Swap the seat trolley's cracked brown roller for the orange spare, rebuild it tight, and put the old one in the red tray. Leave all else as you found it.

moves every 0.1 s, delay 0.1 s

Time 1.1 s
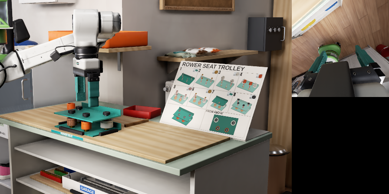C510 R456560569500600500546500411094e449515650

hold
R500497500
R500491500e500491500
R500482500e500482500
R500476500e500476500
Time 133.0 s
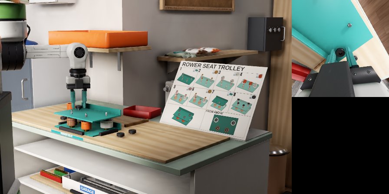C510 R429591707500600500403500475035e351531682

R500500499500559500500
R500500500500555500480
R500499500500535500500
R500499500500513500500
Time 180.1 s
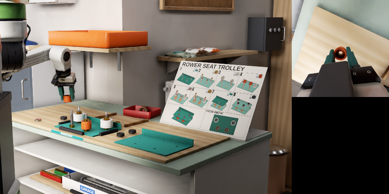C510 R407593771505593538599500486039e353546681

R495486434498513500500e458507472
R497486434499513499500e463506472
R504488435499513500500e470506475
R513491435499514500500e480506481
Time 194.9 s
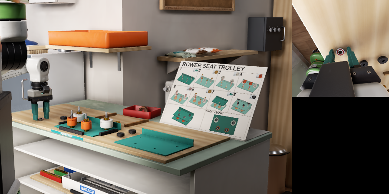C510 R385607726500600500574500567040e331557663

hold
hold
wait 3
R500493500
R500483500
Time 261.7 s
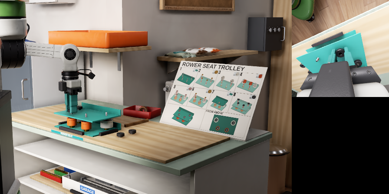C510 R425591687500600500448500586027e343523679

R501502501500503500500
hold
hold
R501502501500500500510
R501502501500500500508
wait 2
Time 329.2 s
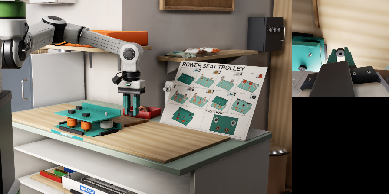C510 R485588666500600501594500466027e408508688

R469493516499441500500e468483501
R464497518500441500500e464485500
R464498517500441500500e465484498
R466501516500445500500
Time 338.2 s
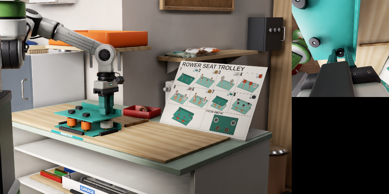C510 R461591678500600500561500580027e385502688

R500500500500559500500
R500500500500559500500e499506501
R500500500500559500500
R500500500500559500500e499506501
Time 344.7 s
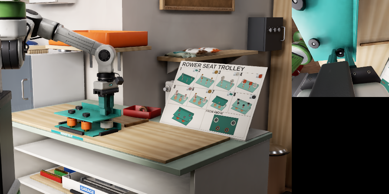C510 R461592678500600500570500571027e385503688

R500500500500558500500
R500500500500559500500e498506501
R500500500500559500500
R500500500500559500500e498506501
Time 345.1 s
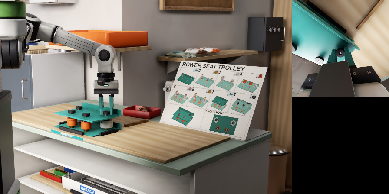C510 R461592678500600500600500496027e383506689

R500500500500559500500
R500500500500559500500e498506501
R500500500500558500500
R500500500500558500500e500503500
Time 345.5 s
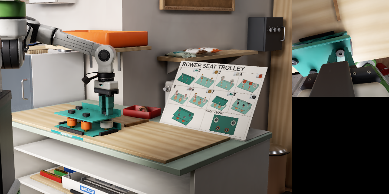C510 R461592678500600500571500429027e382509690

R500500500500559500500
R500500500500559500500e500503500
R500500500500559500500
R500500500500559500500e498505501
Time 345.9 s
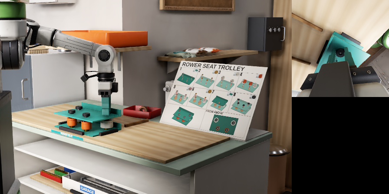C510 R461592678500600500495500400027e382511690

R500500500500559500500
R500500500500559500500e500502500
R500500500500559500500
R500500500500559500500e500502500
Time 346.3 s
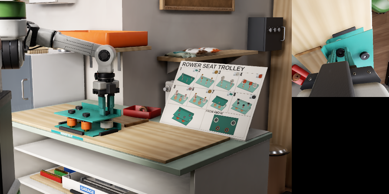C510 R461592678500600500415500447027e382513690

R500500500500558500500
R500500500500558500500e500502500
R500500500500559500500
R500500500500559500500e500502500
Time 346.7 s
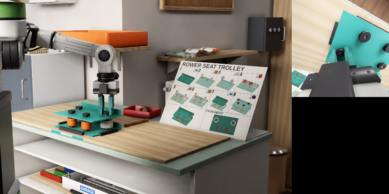C510 R461592678500600500404500528027e381514690

R500500500500559500500
R500500500500559500500e500501500
R500500500500555500510
R500500500500535500508
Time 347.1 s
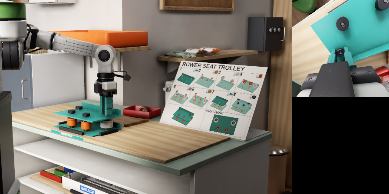C510 R461592678500600500457500590027e381516690

R500500500500514500500
hold
hold
hold
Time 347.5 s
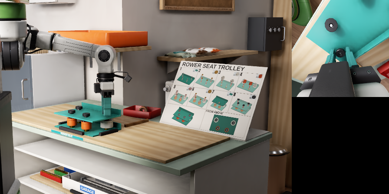C510 R461592678500600500477500597035e381517690

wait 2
R500499499500476500500
R500499500500453500500e500498500
R500500500500442500500
R500500500500442500500e500496500
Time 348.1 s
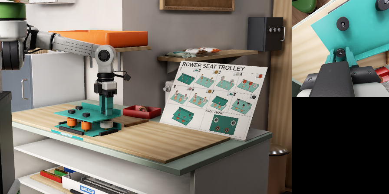C510 R461592678500600500439500579035e381516690

R500500499500441500500
R500499500500441500500e503493499
R500500500500441500500
R500499500500442500500e502494499
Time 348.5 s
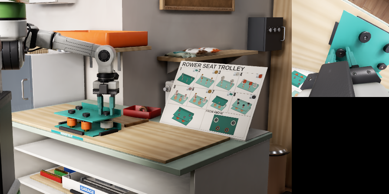C510 R461592678500600500400500507035e381515690

R500499499500442500500
R500500500500441500500e501497500
R500500500500441500500
R500500500500441500500e503493499
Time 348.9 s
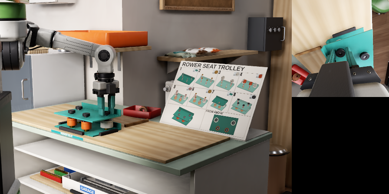C510 R461592678500600500429500430035e381513690

R500500500500441500500
R500499500500441500500e502494499
R500499500500442500500
R500500500500442500500e503493499
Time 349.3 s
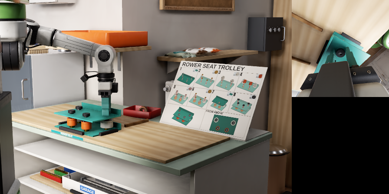C510 R461592678500600500506500400035e382511690

R500500500500441500500
R500499499500441500500e502493499
R500499499500441500500
R500500500500442500500e502493499
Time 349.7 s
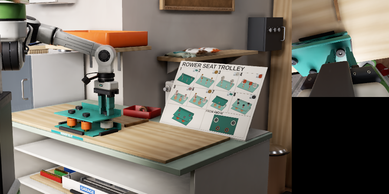C510 R461592678500600500578500438035e383509689

R500500500500442500500
R500500500500441500500e502492499
R500500500500441499500
R500499500500441499500e502490498
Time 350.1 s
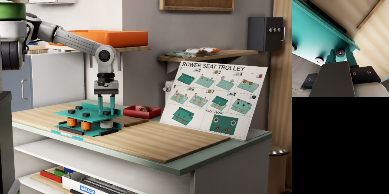C510 R461592678500600500598500517035e384506689

R500499500500441500500
R500499500500445500480e503491498
R500500500500465500500
hold
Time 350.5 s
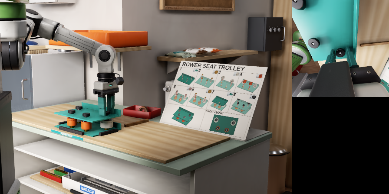C510 R461592678500600500562500578035e385503688

R500500499500498500500
hold
hold
R500500500500504500500
R500500500500523500500e498503501
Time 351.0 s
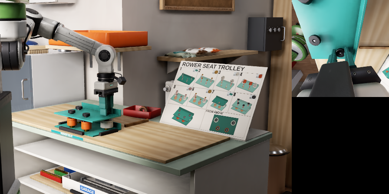C510 R461592678500600500552500585027e385502688

R500500500500545500500
R500500500500556500500e498507501
R500500500500559500500
R500500500500559500500e498507501
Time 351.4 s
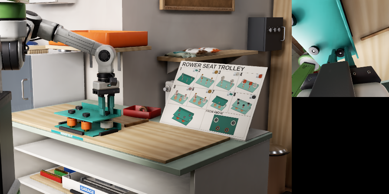C510 R461592678500600500583500556027e384504689

R500500500500559500500
R500500500500559500500e498506501
R500500500500559500500
R500500500500558500500e499507501
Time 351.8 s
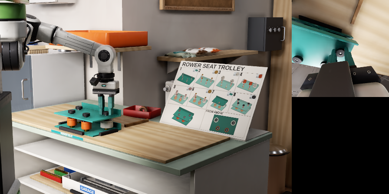C510 R461592678500600500594500465027e383507689

R500500500500558500500
R500500500500559500500e499506501
R500500500500559501500
R500500500500559501500e499505501
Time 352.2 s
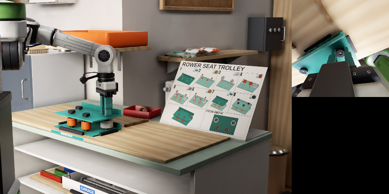C510 R461592678500600500536500407027e382510690

R500500500500559500500e501503500
R500500500500559500500
R500500500500559500500e498506501
R500500500500558500500
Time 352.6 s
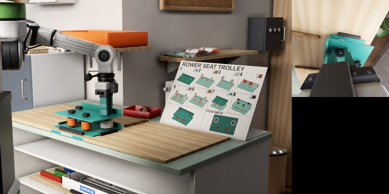C510 R461592678500600500463500407027e382512690

R500500500500558500500e500503500
R500500500500559500500
R500500500500559500500e500502500
R500500500500559500500
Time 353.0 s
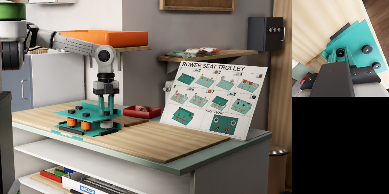C510 R461592678500600500403500476027e381515690

R500500500500559500500e501502500
R500500500500559500500
R500500500500559500500e500502500
R500500500500559500500
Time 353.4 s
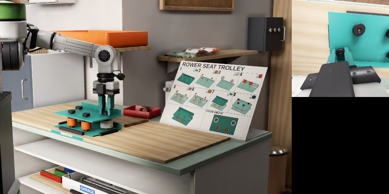C510 R461592678500600500418500557027e381516690

R500500500500555500510e500501500
R500500500500535500508
hold
R500500500500502500500
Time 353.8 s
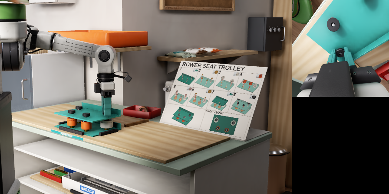C510 R461592678500600500475500597027e381516690

hold
hold
R500500499500496500500
R500500499500476500500
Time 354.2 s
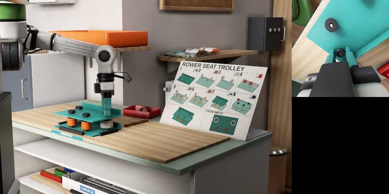C510 R461592678500600500477500597035e381517690

R500500500500454500500e501498500
R500499500500442500500
R500499500500440500500e500497500
R500500500500439500500e500497500
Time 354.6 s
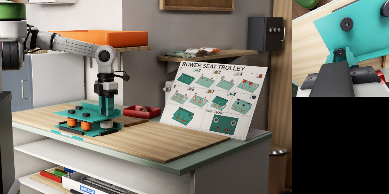C510 R461592678500600500430500571035e381516690

R500500500501439500500
R500500499501439500500e500495500
R500500499500440500500e502493499
R500499500500440500500
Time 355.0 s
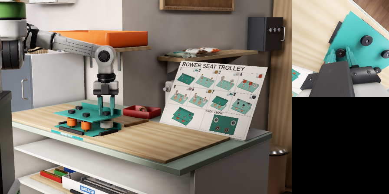C510 R461593678500600500400500492035e381515690

R500499500500439500500e500498500
R500499500500439500500e500496500
R500500500500439500500e502493499
R500500500500440500500
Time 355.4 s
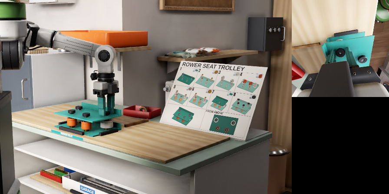C510 R461592678500600500442500418035e382513690

R500499500500440500500e500495500
R500500500500439500500
R500500500500439500500e503492499
R500500499500440500500
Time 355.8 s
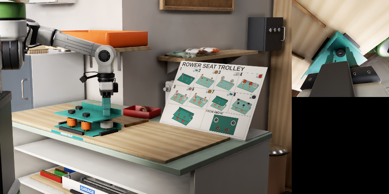C510 R461592678500600500526500403035e382511690

R500499500500444500480e501493499
R501499499500464499500
R500500500500485500500
hold
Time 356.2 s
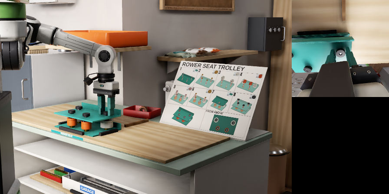C510 R461592678500600500584500445032e383508689

R500500500
hold
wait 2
R500500500500524500500
R500500500500547500500e497506501
